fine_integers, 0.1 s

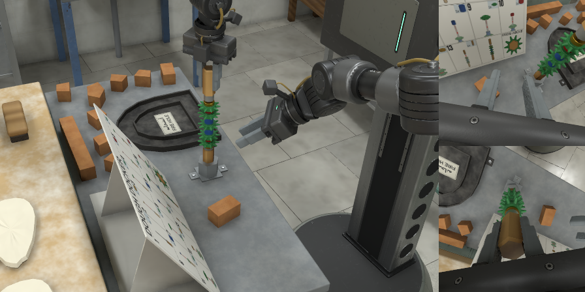R 510 -122 275, 0 0 -100, -49 87 0, 25. L 508 21 213, 56 -53 -64, -69 -72 0, 34. Base. Camera 1104 833 985, -43 -65 -62, -84 54 2
51011,-12177,27519,-7912,30399,-12,2534,50806,2131,21264,24069,-9611,11258,3363,0,0,0

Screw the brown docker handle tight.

51007,-12187,27505,-8068,30350,-14,1746,50792,2128,21300,24075,-9609,11244,3363,-2,0,0
